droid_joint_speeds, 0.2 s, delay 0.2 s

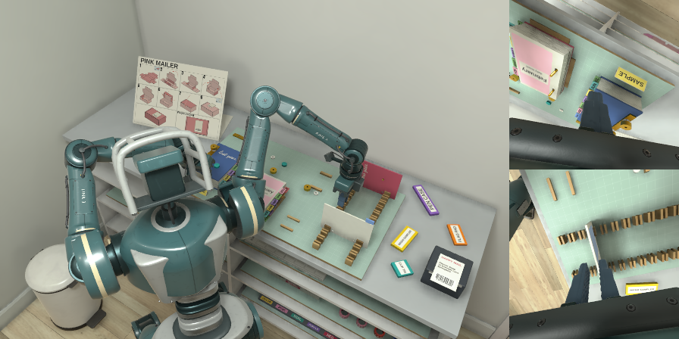R joints 147 23 64 116 -137 -69 11, -17 -547 187, 1 3 -100, 47 -88 -2, 16. L joints 118 -10 -100 91 -71 52 -130, 332 -222 147, 9 -41 -91, 76 62 -20, 0. Torso joints 267. Base. Camera -722 157 1233, 64 -34 -69, -47 -88 1

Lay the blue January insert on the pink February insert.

[0.00, 0.00, 0.00, 0.00, 0.00, 0.00, 0.00, 0.86, 0.00, 0.00, 0.00, 0.00, 0.00, 0.00, 0.00, 1.00, 0.000, 0.000, 0.000, 0.00]
